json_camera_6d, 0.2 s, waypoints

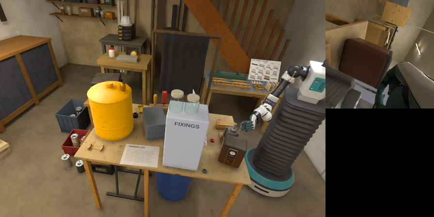R 573 144 1337, -95 27 17, 3 60 -80, 0, tips 18 37 106, 19 51 108, 7 45 63, -10 43 56, -22 42 51. Base. Camera 1038, 5 -82 -57
{"arm": {"position": [0.573, 0.144, 1.337], "rotation": [0.321, 0.754, 0.573, 0.031, 0.597, -0.802], "gripper": 0.000, "thumb": [0.018, 0.037, 0.106], "index": [0.019, 0.051, 0.108], "middle": [0.007, 0.045, 0.063], "ring": [-0.010, 0.043, 0.056], "little": [-0.022, 0.042, 0.051]}, "base": [0.000, 0.000, 0.000]}

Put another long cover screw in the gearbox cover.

{"arm": {"position": [0.572, 0.159, 1.347], "rotation": [0.323, 0.753, 0.574, 0.034, 0.597, -0.802], "gripper": 0.000, "thumb": [0.018, 0.042, 0.104], "index": [0.020, 0.046, 0.104], "middle": [0.007, 0.045, 0.063], "ring": [-0.010, 0.043, 0.056], "little": [-0.021, 0.042, 0.051]}, "base": [0.000, 0.000, 0.000]}
